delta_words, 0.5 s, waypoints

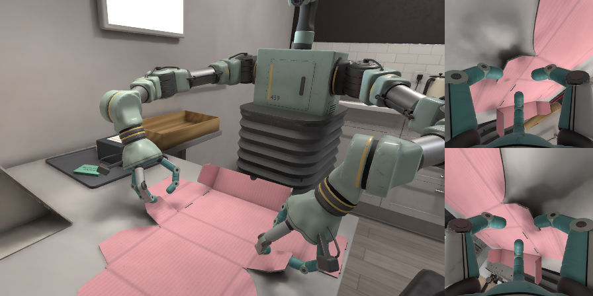R -138 340 559, 41 87 -26, 9 25 97, 49, tips 0 -31 133, 31 18 133, -26 15 133. L 119 342 400, -42 87 26, -82 -24 -51, 49, tips 0 31 133, 31 -18 134, -27 -15 133. Base. Camera 381, 2 34 94, 100 -5 0

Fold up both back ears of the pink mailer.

R right 26 up 23 near 15 tipaway 3 tipleft 4 close 10t500501500i487492497m500500500 L left 25 up 25 away 16 tipnear 2 tipright 4 close 11t500500500i486508497m500500500 B500500500
